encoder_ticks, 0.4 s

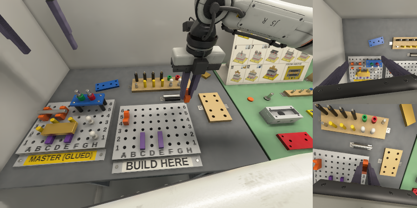R joints 97 45 -82 112 -80 101 -104, 407 -184 945, 0 -1 -100, -14 -99 1, 18. L joints 125 21 -118 50 123 -101 24, 571 234 1087, 0 0 -100, 0 -100 0, 128. Torso joints 291. Base. Head -12 51. Camera 144 -16 1254, 61 -13 -78, -21 -98 0
3152,2563,1117,3326,1132,3195,867,18,3470,2291,709,2620,3448,898,2323,128,291,0,0,2048,1911,2631

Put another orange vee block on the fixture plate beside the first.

3160,2385,1098,3289,1136,3160,1006,0,3470,2292,709,2621,3448,899,2323,128,292,0,0,2048,1911,2631
